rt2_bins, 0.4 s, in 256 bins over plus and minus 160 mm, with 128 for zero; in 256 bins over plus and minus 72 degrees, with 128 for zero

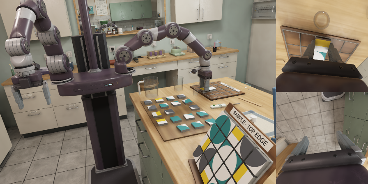R 424 -243 232, 0 0 -100, 0 100 0, 94. L 113 696 36, 0 0 -100, -100 -2 0, 45. Base. Camera 1226 29 515, -92 18 -35, 22 97 -9

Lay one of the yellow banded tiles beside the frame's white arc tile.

0 128 128 128 128 128 128 0 128 128 124 128 128 128 92 128 128 128
